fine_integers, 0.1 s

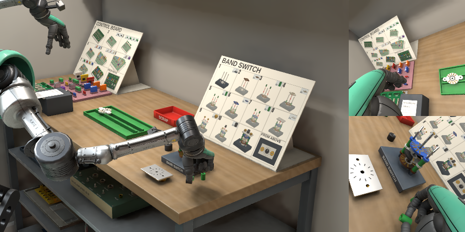R 198 -715 866, 0 0 -100, 100 9 0, 1, tips 18 34 106, 19 56 108, 6 44 68, -10 40 61, -21 40 55. L 506 -67 1127, 0 0 -100, -100 0 0, 96, tips 15 12 123, 21 -106 124, 4 -106 125, -13 -107 122, -28 -104 102. Base. Camera -989 -1151 1525, 87 36 -34, 39 -92 1
19824,-71486,86642,-21162,-23215,-9,96,1786,3411,10600,1899,5649,10787,642,4366,6814,-976,4013,6051,-2078,4013,5457,50620,-6670,112741,22222,-22206,-7,9600,1504,1197,12309,2112,-10565,12424,395,-10619,12530,-1256,-10691,12154,-2817,-10439,10221,0,0,0

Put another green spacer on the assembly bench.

19878,-71671,88603,-21375,-23448,533,0,1818,3687,10399,1976,5139,10537,641,4367,6596,-980,4112,5808,-2085,3998,5301,50623,-6662,112735,22218,-22208,-5,9600,1503,1197,12309,2112,-10565,12424,395,-10619,12530,-1256,-10691,12154,-2817,-10439,10221,11,-19,-1
